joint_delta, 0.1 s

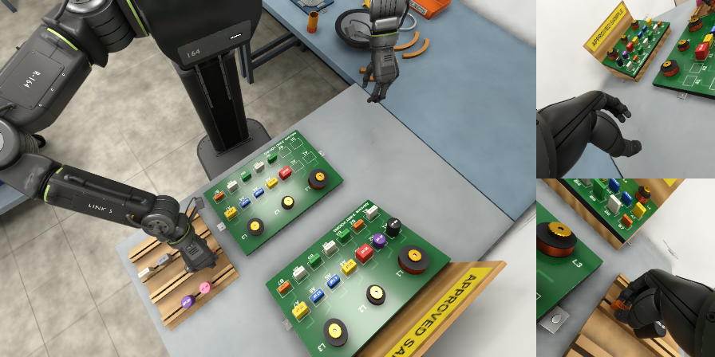R joints 91 57 -123 102 42 -35 67, 542 -267 17, 0 0 -100, 99 15 0, 6, tips 13 29 104, 20 47 106, 5 47 106, -8 34 54, -18 33 48. L joints 114 102 -120 138 67 -56 27, 382 327 153, 0 0 -100, -97 25 0, 39, tips 12 -14 105, 20 -65 106, 5 -65 105, -8 -33 56, -18 -32 50. Torso joints 743. Base. Camera 658 -136 702, -32 15 -94, 48 88 -2

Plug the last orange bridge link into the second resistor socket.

R522510499516523487482494t501512495i499493497m500493496r500500498l500500498 L500501500501500500500501t500500500i500500500m500499500l500500500 B500500500
